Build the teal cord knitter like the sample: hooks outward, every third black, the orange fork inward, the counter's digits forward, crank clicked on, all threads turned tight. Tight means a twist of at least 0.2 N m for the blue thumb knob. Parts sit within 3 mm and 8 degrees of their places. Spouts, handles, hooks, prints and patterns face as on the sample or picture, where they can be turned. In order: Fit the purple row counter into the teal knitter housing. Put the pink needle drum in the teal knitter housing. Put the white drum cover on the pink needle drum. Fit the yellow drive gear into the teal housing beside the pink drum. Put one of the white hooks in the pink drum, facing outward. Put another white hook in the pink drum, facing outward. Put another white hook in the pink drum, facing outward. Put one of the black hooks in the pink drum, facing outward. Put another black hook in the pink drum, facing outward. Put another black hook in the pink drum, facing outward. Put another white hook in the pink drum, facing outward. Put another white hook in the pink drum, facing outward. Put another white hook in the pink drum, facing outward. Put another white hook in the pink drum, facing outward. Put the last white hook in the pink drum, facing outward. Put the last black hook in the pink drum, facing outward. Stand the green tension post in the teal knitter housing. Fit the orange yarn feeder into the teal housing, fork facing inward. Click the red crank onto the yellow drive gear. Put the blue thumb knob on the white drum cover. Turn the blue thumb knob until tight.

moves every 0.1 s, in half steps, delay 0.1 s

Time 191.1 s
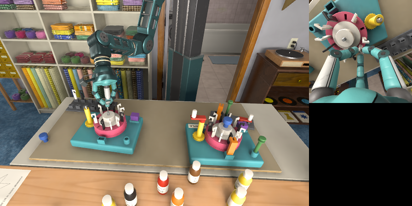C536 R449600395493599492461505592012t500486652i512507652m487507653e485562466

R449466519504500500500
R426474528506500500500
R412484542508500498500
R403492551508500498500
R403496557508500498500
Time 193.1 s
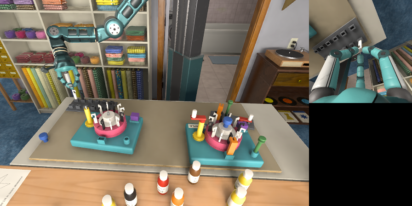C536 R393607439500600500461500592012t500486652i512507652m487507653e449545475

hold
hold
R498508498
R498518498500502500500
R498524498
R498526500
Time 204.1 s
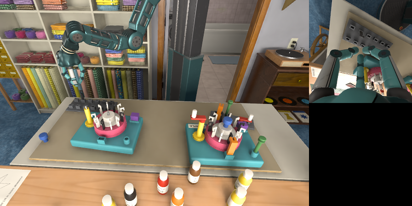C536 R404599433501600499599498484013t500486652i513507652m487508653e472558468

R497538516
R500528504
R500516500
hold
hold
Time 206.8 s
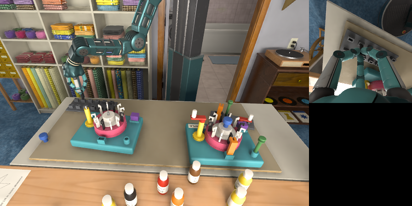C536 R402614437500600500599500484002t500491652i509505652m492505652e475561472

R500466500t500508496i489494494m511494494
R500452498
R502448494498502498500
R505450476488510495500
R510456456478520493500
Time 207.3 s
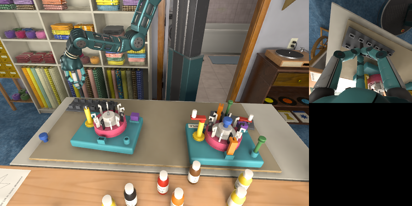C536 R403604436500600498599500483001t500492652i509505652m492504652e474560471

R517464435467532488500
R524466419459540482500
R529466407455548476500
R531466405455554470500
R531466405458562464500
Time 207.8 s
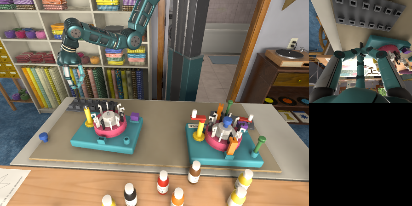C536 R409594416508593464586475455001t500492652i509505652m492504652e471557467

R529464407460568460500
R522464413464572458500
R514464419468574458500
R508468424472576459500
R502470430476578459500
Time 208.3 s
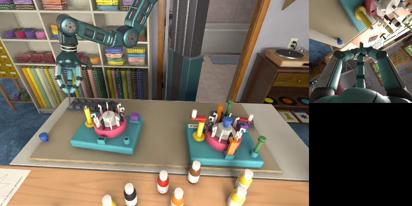C536 R415584392503573431531434432001t500492652i509505652m492504652e467553460

R495474438480580457500
R493478446484578459500
R492482458488570463500
R494488468492562468500
R495494476493550472500
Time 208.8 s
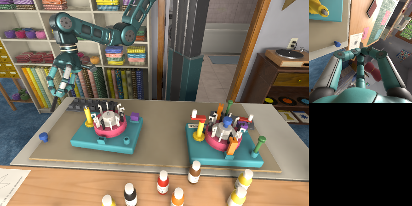C536 R413578377478565427462426445001t500492652i509505652m492504652e465548454

R499498484495542476500
R502498490497536478500
R504500490499532480500
R504502492501530480500
R506504494501532478500
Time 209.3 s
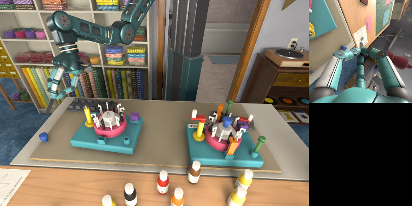C536 R413578373467569435431436466001t500492652i509505652m492504652e464546450

R510506497503534476500i488494493m511495493
R516508497505536474500
R528510501510544466500
R540516508514552457500
R557522517523558449500i488494493m511495494
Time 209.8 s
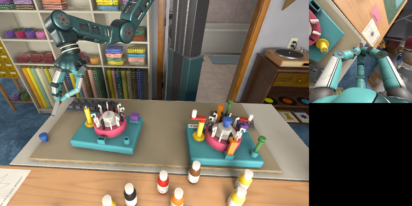C536 R418581373467581452410458492001t500492652i508505652m493504652e464544447

R569524525531558445500
R573522532535552450500
R566518533534542456500
R551518527530524465500
R531518518527508475500
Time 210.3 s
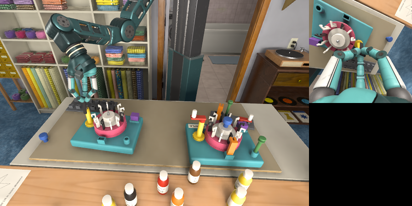C536 R436587381492599487404496529001t500492652i508505652m492504652e465541444

R516514509525492481500i488494494m511495494
R508512502523484485500i488494493m511495494
R506516502510484495500i488494494m511495494
R506526506498490504500i488494493m511495493
R506530508494494508500i488494493m511495493
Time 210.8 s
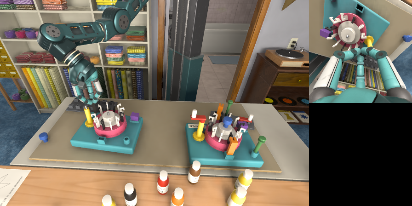C536 R440591384504600504402503521001t500492652i508505652m492504652e461531437

R504522504494494508500i488494493m511495494
R502512502i488494493m511495494
Ri488494493m511495494
Ri488494493m511495494
Ri488494493m511495494
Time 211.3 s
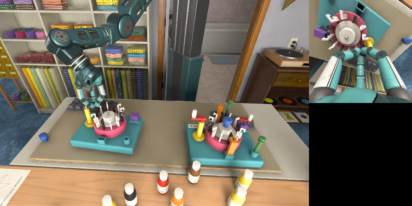C536 R440595384499600500402499518001t500492652i508505652m492504652e464536439

Ri488494493m511495494
Ri488494493m511495494
Ri488495493m511495494
Ri488495493m511495494
Ri488495493m512495494
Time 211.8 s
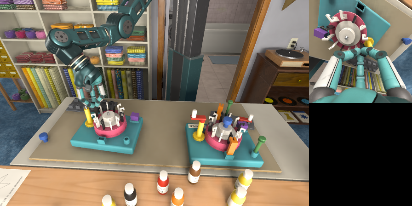C536 R440595384499600500402499518001t500492652i508505652m492504652e464536439

R498502498498502500500i488495493m512495494
R500504500498504500500i488495493m512495494
R500506500498506500500i488495493m512495493
R500506500i488495493m512495493
R498508500i488495493m511495493
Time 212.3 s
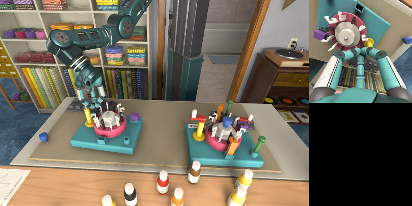C536 R440596384499600499402500521001t500492652i508505652m492504652e464537440

R500512500i488495493m511495494
R500512500i488495493m511495494
R500510500i488495493m511495494
Ri488495493m511495494
Ri488495493m511495494
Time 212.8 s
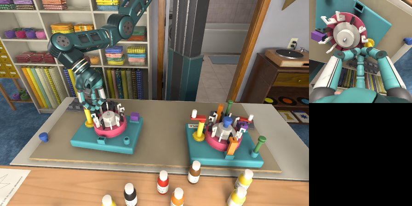C536 R440599384499600499402500521001t500492652i508505652m492504652e464537440

Ri488495493m511495494
Ri488495493m511495494
R500506500i488495493m511495494
R500516500i488495493m511495494
R500522500i488495493m512495494
R500522498i488495493m512495494
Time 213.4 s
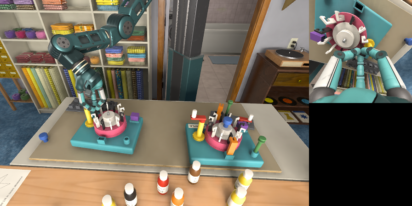C536 R440600384500600499402500521001t500492652i508505652m492504652e464537440

R500516500i488495493m512495493
R500508500i488495493m512495493
Ri488495493m512495493
Ri488495493m511496494
Ri488495493m511496494
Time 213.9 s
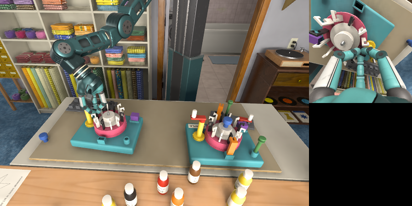C536 R440604384499600499402500521001t500492652i508505652m493504652e464536439

R500500498500498500500i488495493m511496494
R498500496500492500500i488495493m511496494
R498500496500490500500i488495493m511496494
Ri488495493m512496494
Ri488495493m512496494
Ri488495493m512496494
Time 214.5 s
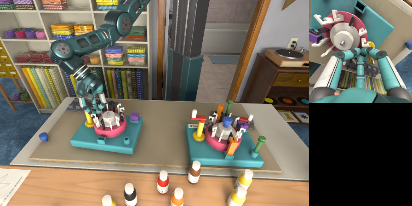C536 R440604384500600499401500516001t500492652i508505652m492504652e463534438

Ri488495493m512496494
Ri488495493m512496494
Ri488495493m512496494
Ri488495493m512496493
Ri488495493m512496493
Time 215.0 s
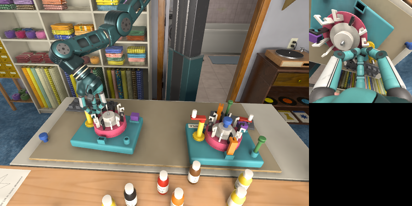C536 R440604383500600499401500516001t500492652i508505652m492504652e463534438

Ri488495493m512496494
Rt500506497i489495494m510496494
Rt500503499i495498498m505498498
Rt500499500i501500500m500500499
Rm499500500
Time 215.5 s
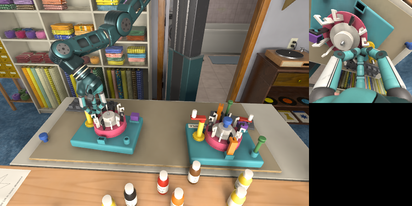C536 R440604383500600499401500516002t500491652i509505653m492505652e463534438

Rt500498500i501501500m499501500
Rt500498500i502501500m498501500
Rt500497500i503502500m497502500
hold
Rt500497500
hold
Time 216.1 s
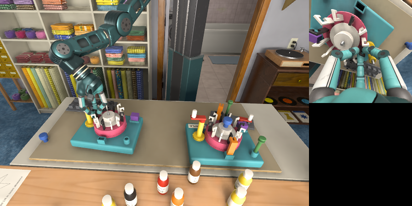C536 R440604383500600499401500516010t500487652i512507653m488507652e463534438

hold
hold
Rm499500500
hold
R500492500
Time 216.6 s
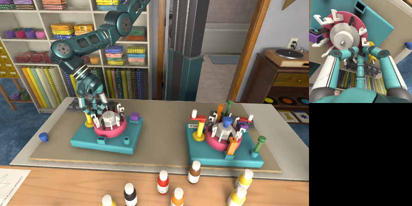C536 R440604383500600499401500516012t500485652i513507653m488507652e463534438

R500478500
R500462500
R500450498
R500448492498502502500
R503456480496504504500
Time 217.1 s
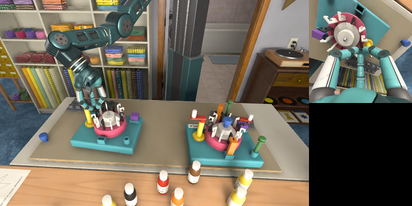C536 R440595383499600499401500516013t500485652i513507653m487507653e463535439

R518464469494506506500t500495500i504502500m496502500
R540470460494504506500t500490500i509505500m491505500
R562476455
R583478452498498504500t500494500
R596480453
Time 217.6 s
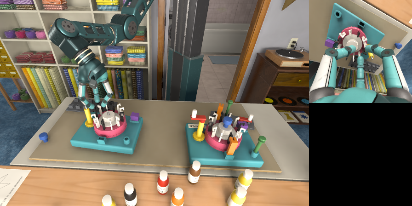C536 R449587374495600495402496519030t500476652i520512653m480512652e469536436

R604486461500496504500
R606490469500494502500
R605492475500494502500
R607490479500496500500
R609492485500496500500
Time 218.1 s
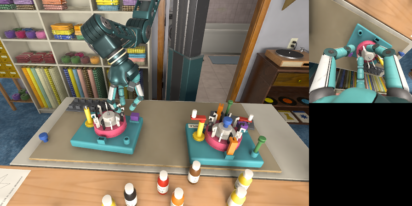C536 R476583364492600494401493515033t500475652i522513653m478512653e483540432

R608494493502494500500
R608496497502494500500
R610496504500494500500
R610498510500494500500
R609496516502492498500
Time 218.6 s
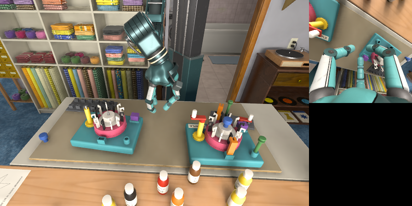C536 R505582364492600495401492511033t500475652i522513653m478512653e498543431

R607498519502492498500
R607500525502494498500
R607500529502494498500
R602500535502494498500
R600500541500494498500
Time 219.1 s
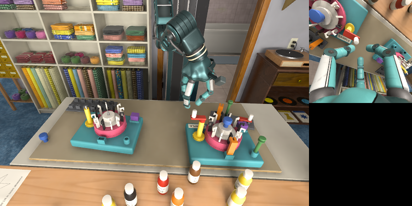C536 R533582370493600496400493504033t500475652i522513653m478512653e511546434

R600500545500494498500
R598502549502494496500
R595504553502492496500
R593506559502492496500
R591508563502494496500
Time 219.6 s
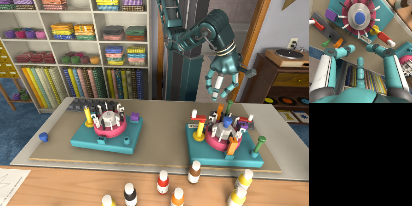C536 R559582382495600497400495498033t500475652i522513653m478512653e523550440

R587508566504494496500
R581510568504494496500
R575512570502494496500
R565518565502494496500
R551522555502494496500
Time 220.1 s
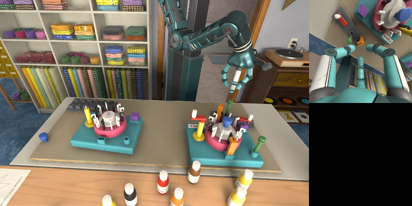C536 R581585400498600499400498493033t500475652i522513653m478512653e532553450

R534530538502496496500
R517542519
R506552506
R500558500
R500552500
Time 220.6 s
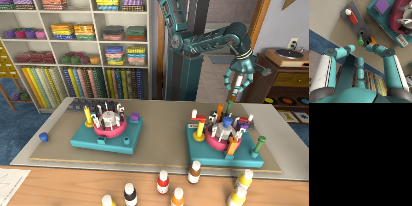C536 R587596407500600500400500490033t500475652i522513653m478512653e533556456

R500538500
R500524500
hold
hold
hold
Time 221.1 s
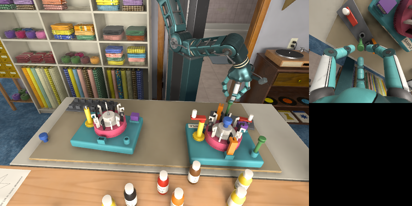C536 R587603407500600500400500490033t500475652i522513653m478512653e532558458

hold
R500508500
R500518500500502500500
R500524500
R500524500
R500522500
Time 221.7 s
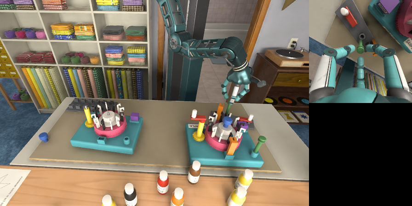C536 R587607407500600500400500491033t500475652i522513653m478512653e531558458

R500518500
R500512500
hold
hold
Rt500503500i497498500m503498500
Rt500505500i495497500m505497500
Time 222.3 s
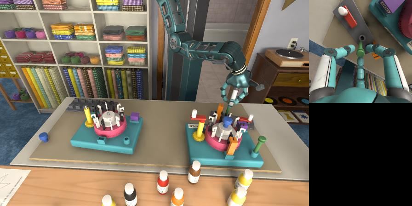C536 R588610407500600500400500491033t500475652i522513653m478512653e531558458

hold
Rt500505500i495497500m505497500
Rt500505500i495497500m505497500
Rt500505500i495497500m505497500
Rt500501500i498499499m501499499
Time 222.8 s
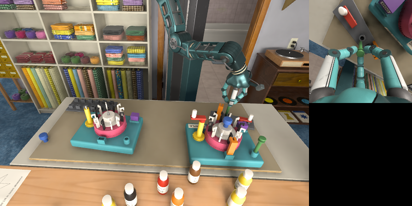C536 R588610407500600500400500491019t500482653i515509653m485509653e531558458

Rt500508496i488493493m512493493
Rt500517491i478487485m522487485
Rt500523486i471483478m529484479
Rt500522487i472484479
Rt500521488i473484480
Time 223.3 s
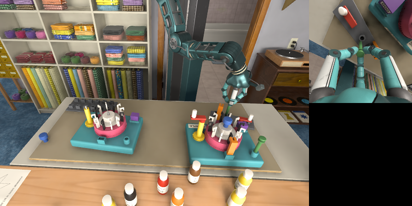C536 R588610407500600500400500491014t500485651i513508652m487508652e531558458

hold
hold
R500484500
R500466500
R500444500
R498428500
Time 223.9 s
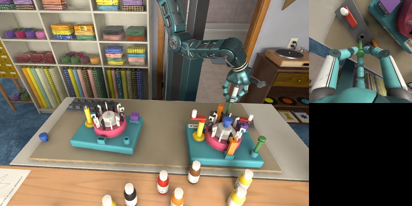C536 R588605407500600500400500491014t500485651i513508652m487508652e531558458

R500410500
R500402500
R500406500
R498418498502500500500
R494436492502502500500
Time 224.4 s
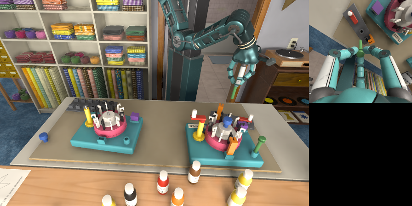C536 R587582407500600500400500491014t500485651i513508652m487508652e534555454

R487450483502506500500
R470458464500512500500
R455464446500516500500
R439470433500522500500
R430474426500526500500
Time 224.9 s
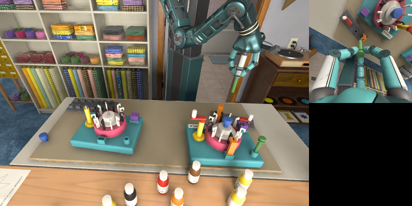C536 R580570398501600500400501500014t500485651i513508652m487508652e535550446

R420480426500526502500
R417484430500526502500
R413488434500526500500
R411488439500526500500
R407492443500526500500
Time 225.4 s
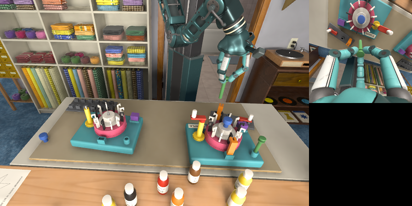C536 R559566379501600501403500524014t500485651i513508652m487508652e526545436

R405492445498526500500
R402494451498526500500
R400496457500524502500
R398498461500524502500
R398500465500524502500
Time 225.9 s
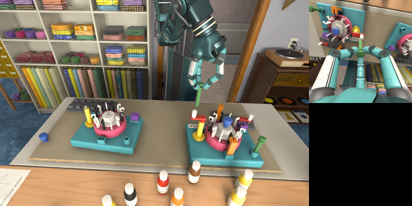C536 R533564366501600501411500546014t500485651i513508652m487508652e513542430

R395502471498526500500
R393502475498526500500
R391504481500524500500
R391504484500524502500
R390508490500524502500
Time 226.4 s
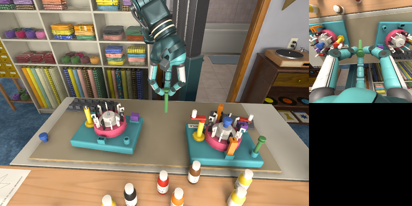C536 R505565359501600500424500565014t500485651i513508652m487508652e500540428

R392512495500524502500
R398516499500522500500
R404518503500522500500
R422524506498518502500
R442530505500512502500
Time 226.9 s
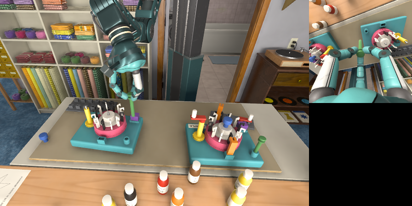C536 R478569359501600500439500579014t500485651i513508652m487508652e487538429

R470542504500506502500
R490552501i473485481
R500570500
R500578500
R500574500
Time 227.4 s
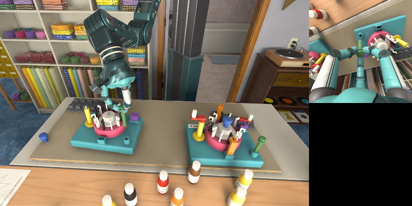C536 R473582359500600500442499581014t500485651i513508652m487508652e484541433

R500562500
R500544500
R502530502
R502514500
hold
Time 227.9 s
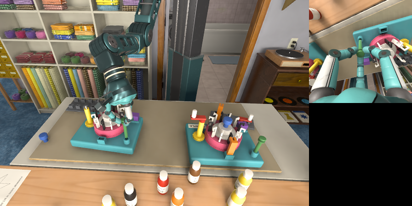C536 R473595359500600500442500581014t500485651i513508652m487508652e485544435

hold
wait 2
R498502500
R498502500502500500500
R498506498
R500510498i473486481
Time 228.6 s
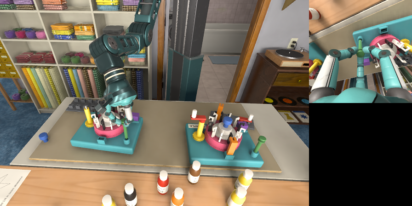C536 R472596359500600501442499581014t500485651i513508652m487508652e485544435

R500514500i473486481
R500512502i473486481
R500508502i473486481
Ri473486481
Ri473486481
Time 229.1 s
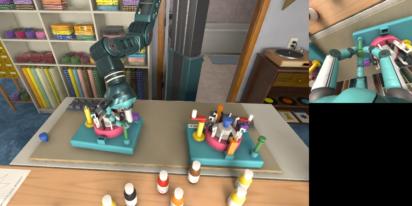C536 R472598359500600501442499581014t500485651i513508652m487508652e485544435

Ri473486481
Rt500524485i469484476m531482475
R500512500t500528482i465481471m535480470
R500518502t500528481i464481470m536479469
R500522502i464481470
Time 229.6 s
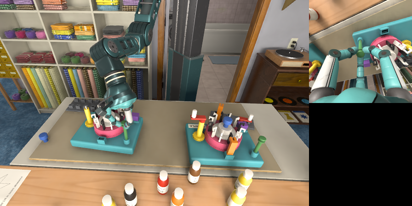C536 R472598359499600501442499581013t500485651i513508651m487508651e485543435

R500526502i464481470
R500528500i464481470
R500530500i464481470
R500530500i464481470
R502528502i464481470
